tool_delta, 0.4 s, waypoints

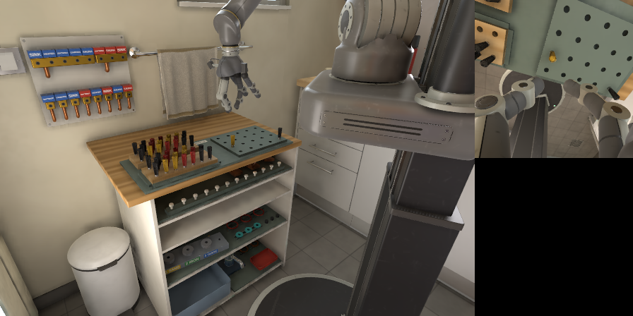R -15 293 1017, 4 100 0, 60 -3 80, 26, tips 0 -26 176, 30 124 157, 0 23 178, -30 125 157. Base. Camera 485, 0 45 89, 100 -1 0

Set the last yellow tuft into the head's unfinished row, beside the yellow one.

R501500518501499552499t500499500i500500500m500499500r500500499 B500500500
